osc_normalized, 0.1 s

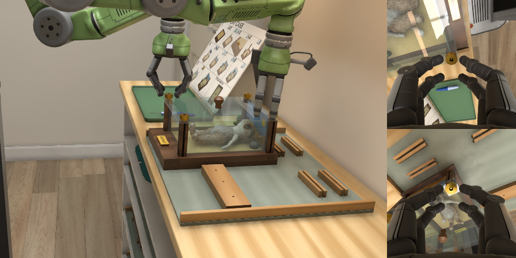R 540 -59 139, -5 2 -100, -43 -90 0, 26, tips 19 -21 146, 18 21 147, -18 20 146, -18 -21 147. L 345 112 139, 1 5 -100, -96 28 0, 26, tips 18 20 147, 18 -21 146, -18 -21 146, -18 21 146. Base. Camera 108 -1015 455, 25 91 -34, 97 -24 7

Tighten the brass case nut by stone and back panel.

[0.006, 0.001, 0.000, 0.000, 0.002, -0.030, 0.80, 0.000, 0.021, 0.000, 0.000, 0.000, 0.000, 0.000, 0.023, 0.000, 0.000, 0.000, 0.000, 0.004, 0.001, -0.005, -0.003, 0.005, -0.038, 0.81, 0.000, 0.000, 0.000, 0.000, 0.014, 0.000, 0.000, 0.000, 0.000, 0.000, -0.008, 0.000, 0.000, 0.000, 0.000]
